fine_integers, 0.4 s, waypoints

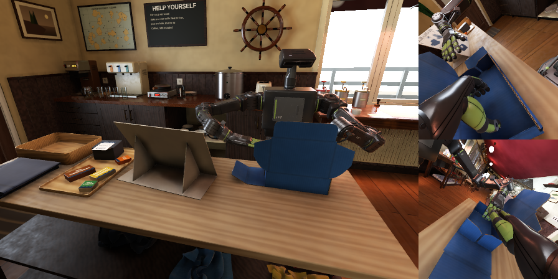R 491 -173 93, -3 39 -92, 2 92 39, 30, tips 55 104 74, 27 143 97, 4 153 102, -18 144 98, -40 122 85. L 487 64 61, 0 4 -100, 0 100 4, 69, tips 15 -5 124, 21 -89 125, 4 -89 125, -12 -89 122, -27 -91 109. Base. Camera 1386 -122 518, -90 -25 -36, -26 97 -1
49123,-17330,9279,-265,-30478,-6255,2957,5483,10357,7446,2672,14321,9704,394,15308,10175,-1792,14441,9753,-3971,12250,8514,48676,6440,6149,62,31389,671,6930,1470,-456,12430,2096,-8885,12510,391,-8887,12492,-1209,-8950,12203,-2742,-9077,10867,0,0,0

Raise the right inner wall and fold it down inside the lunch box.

49619,-19387,11134,-180,-30859,-5858,2975,5479,10350,7434,2725,14340,9672,406,15315,10250,-1782,14442,9837,-3959,12244,8525,48704,6435,6182,56,31388,676,6900,1478,-465,12433,2091,-8906,12509,395,-8908,12493,-1204,-8971,12202,-2779,-9096,10884,9,-12,-7
